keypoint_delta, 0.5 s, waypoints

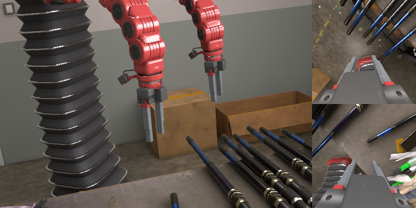R -41 385 951, -2 100 1, -52 0 -85, 48. L 184 400 1306, 5 100 6, -50 8 -86, 48. Camera 575, -3 30 95, 100 10 0

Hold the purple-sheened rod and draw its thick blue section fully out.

R587572565529503434486492477 L414592415551501505591473460
